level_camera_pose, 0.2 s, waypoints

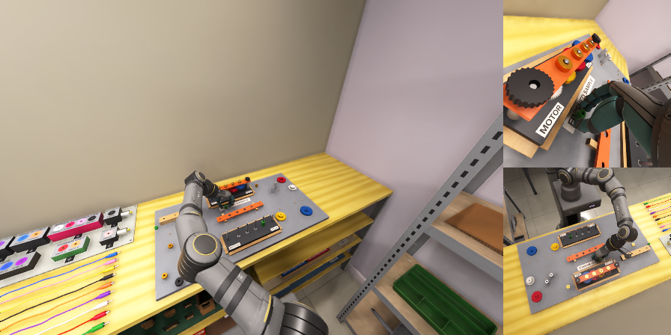R -124 592 566, 0 100 0, 93 0 36, 24, tips 12 21 105, 20 57 106, 6 58 106. Base. Camera 625, 0 55 83, 100 0 0
R469648391500600500593500536024t500500500i500500500m500500500 B500500500

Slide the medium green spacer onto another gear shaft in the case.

R469648392500600500593500537025 B501500499
